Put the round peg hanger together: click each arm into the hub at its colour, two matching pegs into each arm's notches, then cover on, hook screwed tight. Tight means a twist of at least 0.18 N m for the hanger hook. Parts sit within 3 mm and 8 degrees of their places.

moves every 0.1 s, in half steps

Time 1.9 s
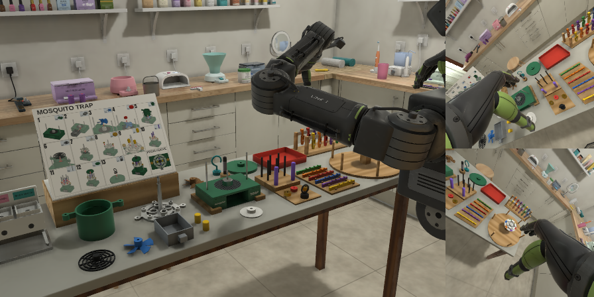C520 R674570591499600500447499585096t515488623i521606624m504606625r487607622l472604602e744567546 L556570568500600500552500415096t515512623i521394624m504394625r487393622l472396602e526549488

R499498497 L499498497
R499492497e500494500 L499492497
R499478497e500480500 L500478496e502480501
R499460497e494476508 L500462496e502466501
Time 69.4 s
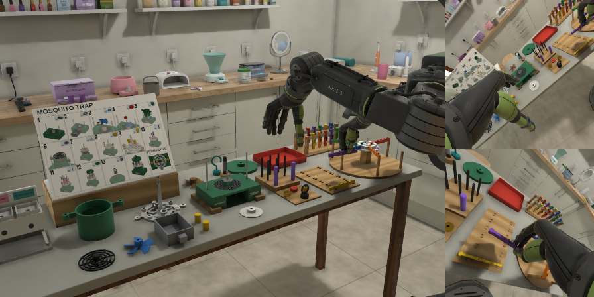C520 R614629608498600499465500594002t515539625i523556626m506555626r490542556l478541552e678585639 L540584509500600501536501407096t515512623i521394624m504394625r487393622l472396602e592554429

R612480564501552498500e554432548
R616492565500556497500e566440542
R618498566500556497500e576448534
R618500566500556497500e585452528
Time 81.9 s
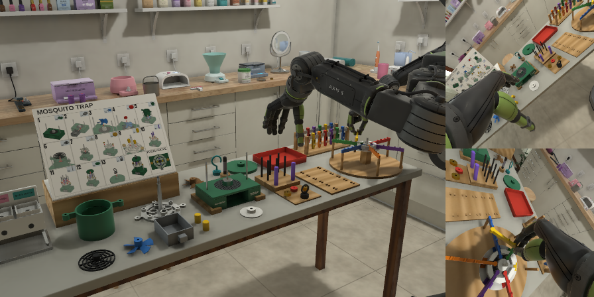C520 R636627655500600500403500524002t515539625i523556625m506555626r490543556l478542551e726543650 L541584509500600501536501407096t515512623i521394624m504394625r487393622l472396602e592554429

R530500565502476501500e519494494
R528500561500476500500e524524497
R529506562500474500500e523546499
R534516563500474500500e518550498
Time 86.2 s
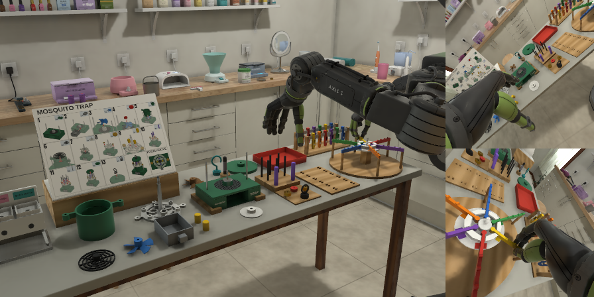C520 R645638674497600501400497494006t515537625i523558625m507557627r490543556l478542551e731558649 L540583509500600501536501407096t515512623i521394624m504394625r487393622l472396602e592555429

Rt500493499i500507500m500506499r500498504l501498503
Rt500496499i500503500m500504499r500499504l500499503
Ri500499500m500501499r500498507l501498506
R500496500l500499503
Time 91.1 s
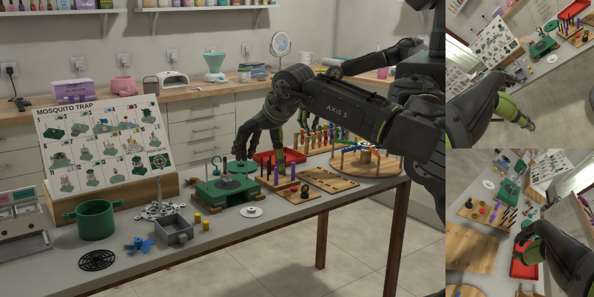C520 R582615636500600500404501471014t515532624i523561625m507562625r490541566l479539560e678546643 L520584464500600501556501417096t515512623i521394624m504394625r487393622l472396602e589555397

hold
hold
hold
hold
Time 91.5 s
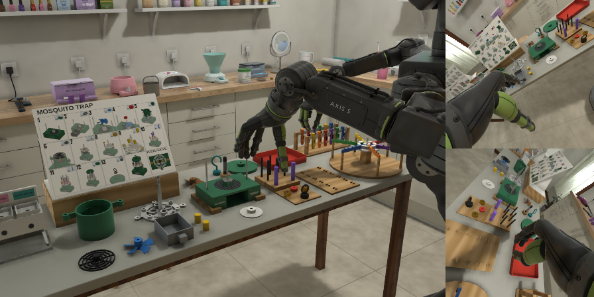C520 R583615637500600500404500471014t515532624i523561625m507562625r490541566l479539560e678546643 L521583465500600501556501417096t515512623i521394624m504394625r487393622l472396602e589555398

hold
hold
hold
hold
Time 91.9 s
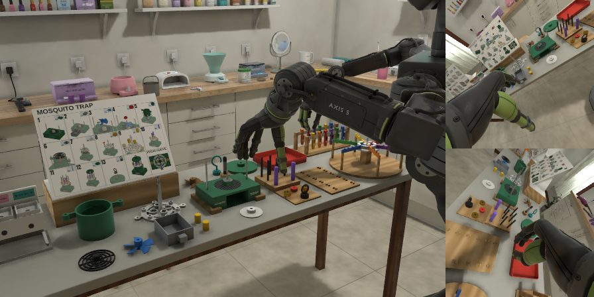C520 R583615636500600500404500471014t515532624i523561625m507562625r490541566l479539560e677546643 L520583465500600501556501417096t515512623i521394624m504394625r487393622l472396602e589555398

hold
Rt500495501i500506502m499496498
Rt500482502i499521503m499486485
Rt500467501i498535501m499482468
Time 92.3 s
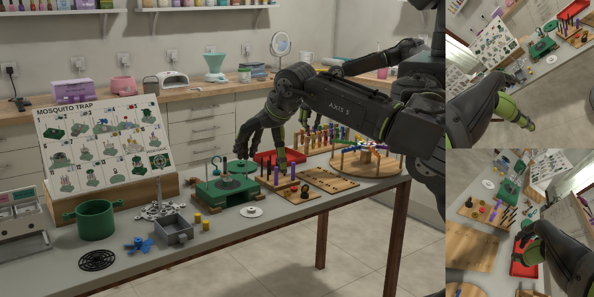C520 R583615636500600500404500471027t515522626i523575628m506551615r490541566l479539560e678546643 L520584465500600501556501417096t515512623i521394624m504394625r487393622l472396602e589555398

Rt501463498i495535497m500489459
Rt500472496i494523495m501497468
Rt500486497i494510497m501500485
Rm500499494
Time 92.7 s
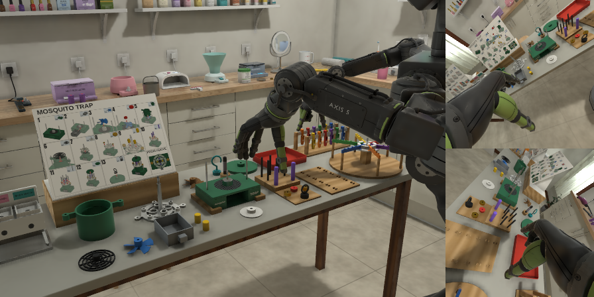C520 R583615637500600500404500471070t515489623i516604624m506543577r490541566l479539560e678546643 L520583465500600501556501417096t515512623i521394624m504394625r487393622l472396602e589555398

Rm500500497
R501498501t500505501i499495501
R505498512500506500500t500511501i500483501
R511498528500514500500t500515501i500484501
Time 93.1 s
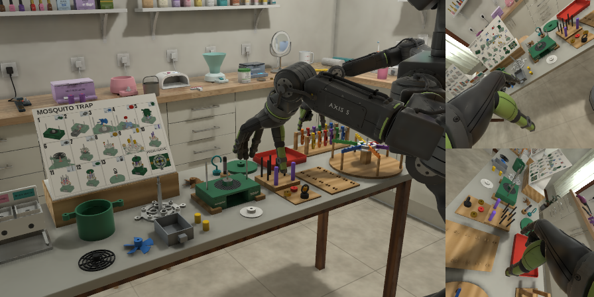C520 R583615638500600500403500474057t515496624i515593625m506544575r490541566l479539560e678546643 L520584465500600501556501417096t515512623i521394624m504394625r487393622l472396602e589555398

R522500555500526500500t500513500i500488500
R531500580500538500500t500512500i500487500
R537498601500548500500t500513500i500487500
R542498613500554500500t500513500i500488500e527498494
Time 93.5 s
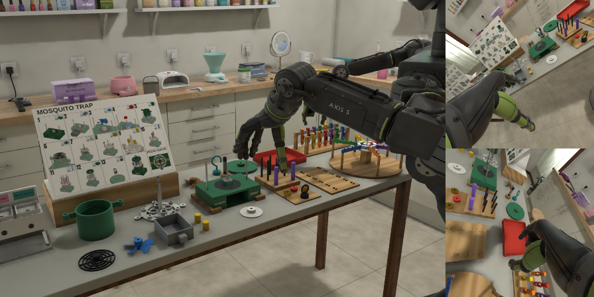C520 R590615657500600499400500504033t515513625i515577625m506544575r490541566l479539560e684547642 L520583465500600501556501417096t515512623i521394624m504394625r487393622l472396602e589555398

R544498619500558500500t500511500i500488500e524496494
R544498619503558500500t500509500i500490500e514506498
R544500619501556499500t500509500i500495500
R543500620501558499500t500500499i500497500m500500499
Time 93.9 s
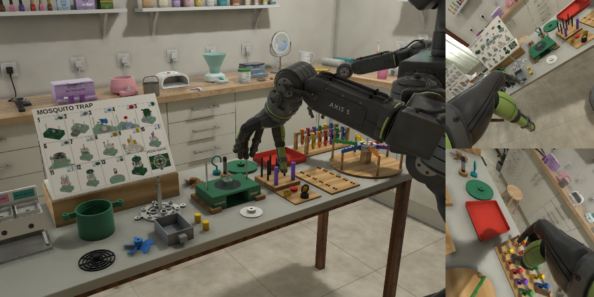C520 R599615683500600499411500545016t515524625i515567625m506544575r490541566l479539560e688548641 L521583465500600501556501417096t515512623i521394624m504394625r487393622l472396602e589554398

R541500619503558500500t501504499i501492499m500500498r500500498l500501499
R541502619503556500500t500501500i500499500m500500499r500499500l500501500
R540514611501554499500t500506500i500497499r500500499l500500499
R535530600501548499500t500502500i499503500m500500501r500500501l500500501e449508508
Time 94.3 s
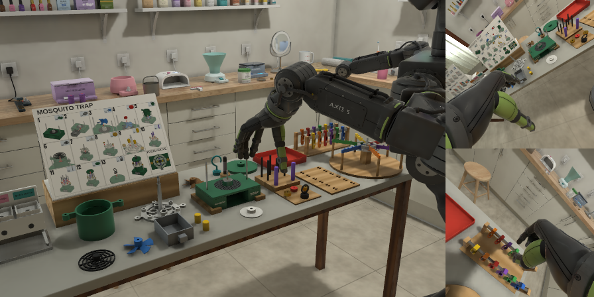C520 R608617707500600499437501577011t515527624i516563625m506544573r490540565l478539559e682549643 L521583465500600501556501417096t515512623i521394624m504394625r487393622l472396602e589554398

R526552574501536499500i500498500l501500500e446518508
R516564548503524500500t500504499i500494499m500500498r500500499l501500499e454528506
R507558523t500501500i500499500m500500501r500499500l501500500e469524501
R502540506501504499500t500500501i500504501m500500501r500500501e479516500
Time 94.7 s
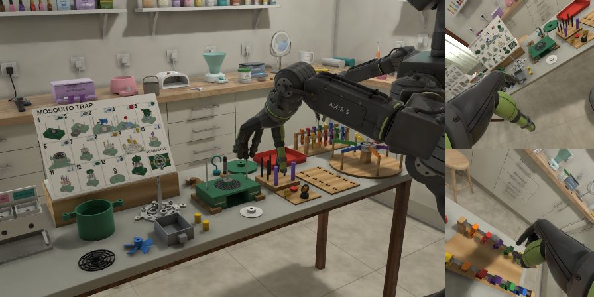C520 R611629716499600499449500586008t515529624i516561625m506544574r490540565l479539559e673553644 L520583465500600501556501417096t515512623i521394624m504394625r487393622l472396602e589555398

R500518500i499505501r500500501l500500501e489512499
R500506497e497506500
hold
hold
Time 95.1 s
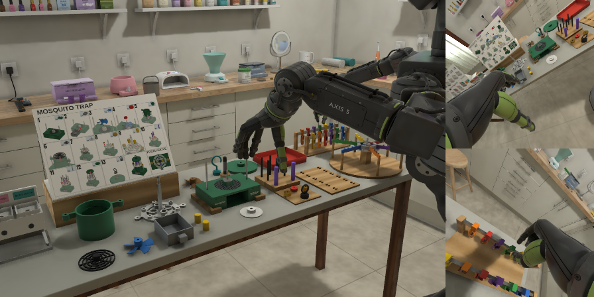C520 R611631716500600499449500586011t515528625i515564625m506544575r490540566l479539560e672555644 L520583465500600501556501417096t515512623i521394624m504394625r487393622l472396602e589554398

hold
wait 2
R500510500
R499522499503500500500
R499526499
